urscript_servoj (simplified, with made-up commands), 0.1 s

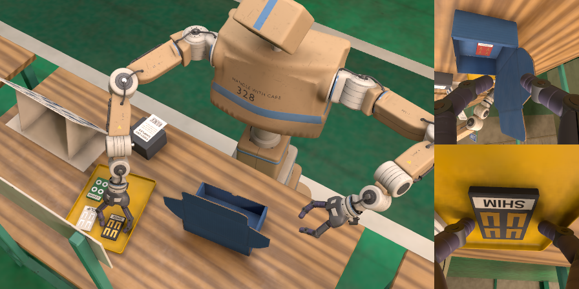R joints 90 34 -121 67 -32 -5 31, 605 -334 869, 53 6 -85, -11 99 0, 69, tips 0 -43 146, 0 43 146. L joints 117 66 -115 106 -43 29 -17, 435 259 1068, 24 -67 -71, 94 33 1, 29, tips 0 23 146, 0 -22 146. Torso joints 528. Base. Camera 1107 272 2333, -53 -23 -81, -40 92 0
right: servoj([1.5706, 0.5939, -2.1180, 1.1724, -0.5611, -0.0950, 0.5461])
right: rq_move(115)
right: set_thumb([0.000, -0.043, 0.146])
right: set_index([0.000, 0.043, 0.146])
left: servoj([2.0412, 1.1525, -2.0019, 1.8477, -0.7509, 0.5123, -0.3043])
left: rq_move(196)
left: set_thumb([0.000, 0.023, 0.146])
left: set_index([0.000, -0.022, 0.146])
set_torso([0.528])
set_base([0.000, 0.000, 0.0000])

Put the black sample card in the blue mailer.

right: servoj([1.5673, 0.5912, -2.1187, 1.1677, -0.5600, -0.0923, 0.5453])
right: rq_move(132)
right: set_thumb([0.000, -0.039, 0.146])
right: set_index([0.000, 0.036, 0.146])
left: servoj([2.0413, 1.1518, -2.0017, 1.8468, -0.7510, 0.5128, -0.3040])
left: set_thumb([0.000, 0.024, 0.146])
